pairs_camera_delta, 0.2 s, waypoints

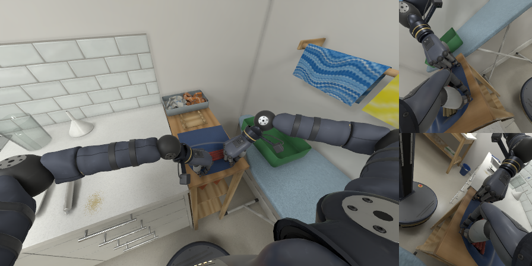R 138 129 597, 0 70 72, -93 26 -26, 0, tips 14 39 124, 17 51 125, 7 44 67, -10 40 60, -21 40 54. L 13 161 565, 1 70 71, -94 25 -24, 0, tips 15 -39 125, 17 -51 125, 6 -43 67, -9 -40 60, -21 -39 54. Base. Head -20 46. Camera 1442, 0 -70 -71

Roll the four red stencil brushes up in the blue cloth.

R: position x=-1 y=-5 z=-1 rotation rx=-0.4 ry=+0.1 rz=-0.3 grip=+1 thumb thumb_x=+6 thumb_y=+36 thumb_z=-18 index index_x=+7 index_y=-35 index_z=-21 middle middle_x=+0 middle_y=+0 middle_z=-4 ring ring_x=+0 ring_y=+1 ring_z=-2 little little_x=+0 little_y=+1 little_z=-3 | L: position x=-1 y=-5 z=+0 rotation rx=+0.4 ry=-0.7 rz=-0.1 grip=+1 thumb thumb_x=+5 thumb_y=-36 thumb_z=-19 index index_x=+7 index_y=+33 index_z=-20 middle middle_x=+0 middle_y=-1 middle_z=-4 ring ring_x=-1 ring_y=-1 ring_z=-2 little little_x=+0 little_y=-2 little_z=-2 | base forward=+0 left=+0 turn_left=+0.1
